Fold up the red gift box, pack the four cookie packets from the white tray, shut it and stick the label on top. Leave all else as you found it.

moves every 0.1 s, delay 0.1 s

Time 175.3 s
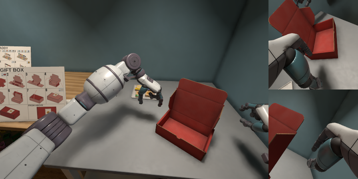C534 R621600351506564577506423564015t522533653i523583655m509554593e612645196 L523613386500600500402500520057t521495653i521389655m508446593e423594322 E505534

R490500505500497500500 L485501497500497500500 B505505487
R488501507500497500500 L484501496500497500500 B506506485
R487501507500496500500 L483501494499496500500 B508507482
R486501507500496500500 L480501493499496500500 B509507480
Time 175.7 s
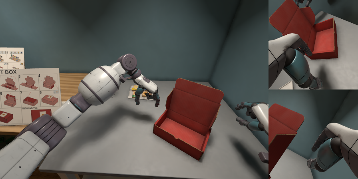C534 R617600352503564577503423564015t522533653i523583655m509554593e614644198 L518613385500600500401500516057t521495653i521389655m508446593e418596320 E505534

R484501508500496499500 L478501493500496500500 B510507478
R483501509500495500500 L478500493500496500500 B510508477
R482500508500495500500 L477501491500495500500 B510509476
R481500508500495500500 L477500491499495500500 B510509476
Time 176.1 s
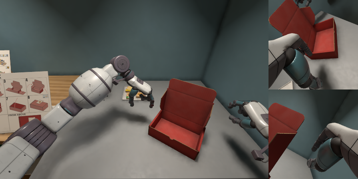C534 R610600355499564577499423564015t522533653i523583655m509554593e616643200 L510613382500600500401500511057t521495653i521389655m508446593e409598316 E505534

R481499507500495500500 L476501490499495500500 B510509476
R482500507500495500500 L477500490500496500500 B510508476
R483501507500495500500e503499508 L478501490500496500500 B510508476
R483501506500495500500 L480500490500496500500 B510508477
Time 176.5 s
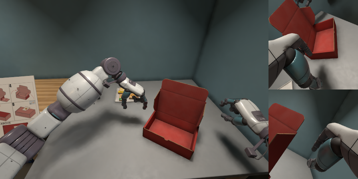C534 R603600358494564577495423564015t522533653i523583655m509554593e618642203 L500613378500600500400500504057t521495653i521389655m508446593e400600311 E505534

R484500505499496500500 L481500491499496500500 B509508479
R484500504499496500500 L482500492499496500500 B508507481
R486500504500497500500 L485501491499496500500 B507506484
R489500503501497500500 L488500492500497500500 B506505486
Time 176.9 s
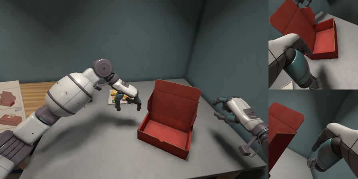C534 R595600360489565576491424564015t522533653i523583655m509554593e619642206 L492613374500600500400500498057t521495653i521389655m508446593e392601306 E505534

R492500502500497501500 L490499494500498500500 B505504488
R494500501 L492500496 B504503491
R496500501500499500500 L496501497500499500500 B503502494
L498500498
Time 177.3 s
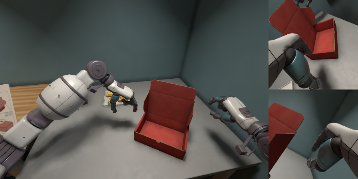C534 R591600361486564575489423563015t522533653i523583655m509554593e620641207 L488613372500600500400500494057t521495653i521389655m508446593e387601302 E505534

hold
hold
hold
hold
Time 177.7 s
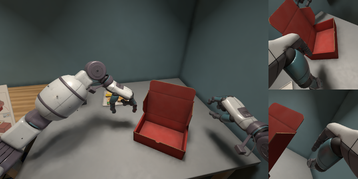C534 R591600362486564576488423563015t522533653i523583655m509554593e620641208 L487613371500600500400500494057t521495653i521389655m508446593e386601302 E505534

L500501501
hold
hold
hold
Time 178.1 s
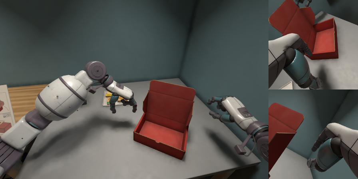C534 R591600361486564576488423563015t522533653i523583655m509554593e620641207 L487613371500600500400500494057t521495653i521389655m508446593e387601302 E505534

L498501522503499500500
L496503545506497501500
L495504558508496501500
L495505558508496502500
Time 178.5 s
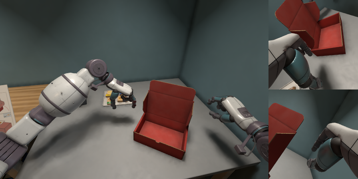C534 R591600362486564576488423563015t522533653i523583655m509554593e620641208 L486614383500600505400500492057t521495653i521389655m508446593e389600304 E505534

L495504558509496502500
L495503557510496501500
L495504557510497501500
L494504558509497502500
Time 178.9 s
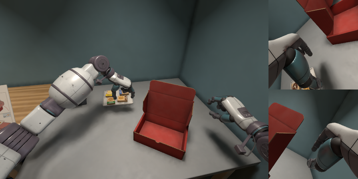C534 R591600362486564576488423563015t522533653i523583655m509554593e619641208 L484615406498599515401500487057t521495653i521389655m508446593e397597311 E505534

L495504558509496502500
L495504558510496502500
L495504557510496501500
L495505557510496501500e526483517
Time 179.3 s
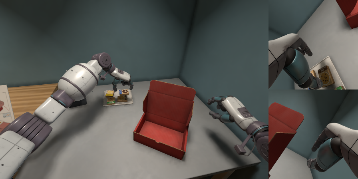C534 R591600361486564575488423563015t522533653i523583655m509554593e619641208 L481617430494596526402499482057t521495653i521389655m508446593e407591318 E505534

L495508555510496502500e528482517
L496515552509497502500e530484515
L497528538507497501500e526495509
L498537522505498501500
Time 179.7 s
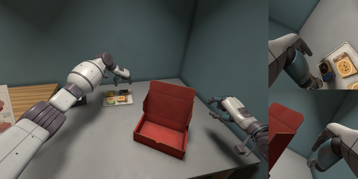C534 R591600361486564575488423563015t522533653i523583655m509554593e619641208 L479621452492593535403500478057t521495653i521389655m508446593e419584326 E505534

L499528509
hold
hold
L500500500
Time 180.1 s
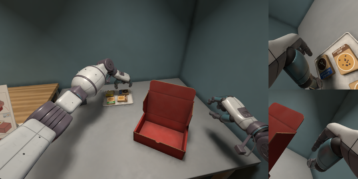C534 R591600361486564576488423563015t522533653i523583655m509554593e620641207 L479630456491592538403500476057t521495653i521389655m508446593e425585327 E505534

hold
hold
Le497498500
Le492492502
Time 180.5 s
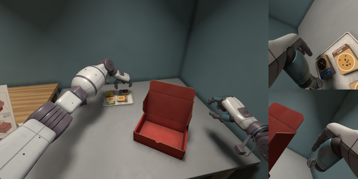C534 R591600361486564576488423563015t522533653i523583655m509554593e620641207 L479631456491592539403500476057t521495653i521389655m508446593e425585326 E505534

Le488487503
L500499500e488484503
Le489484503
Le490483503
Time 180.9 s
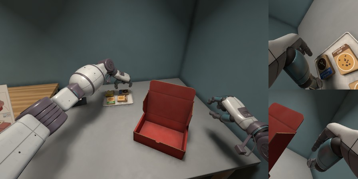C534 R591600361486564576488423563015t522533653i523583655m509554593e620641208 L479630456490592539403499476057t521495653i521389655m508446593e421581327 E505534

Le491483503
Le492482503
Le493482503
Le494483503
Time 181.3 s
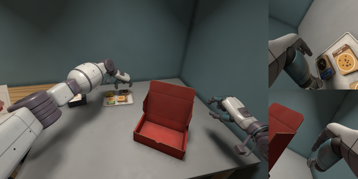C534 R591600362486564576488423563015t522533653i523583655m509554593e620641208 L479630456490592539403500476057t521495653i521389655m508446593e417574329 E505534

Le496486502
hold
hold
hold
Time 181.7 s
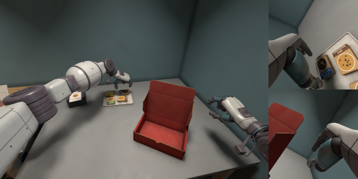C534 R591600362486564576488423563015t522533653i523583655m509554593e620641208 L479631456490592539403500476057t521495653i521389655m508446593e415568330 E505534

hold
L499510498501503500500
L499519497503506500500
L499524497
L500518499
